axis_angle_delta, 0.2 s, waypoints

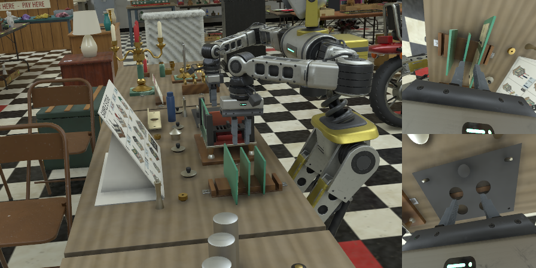R 341 -350 80, 0 0 -100, 0 -100 0, 52. L 352 339 148, 4 0 -100, 100 0 4, 22. Base. Camera 575 1597 596, -9 -94 -32, -99 11 -6

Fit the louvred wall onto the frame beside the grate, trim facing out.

right position: 0.0 0.0 0.1; rotation: 0.77 -0.64 -0.05 0.4
left position: -0.8 -0.1 -4.8; rotation: 0.11 -0.84 0.52 0.2
base: -0.1 0.0 0.0
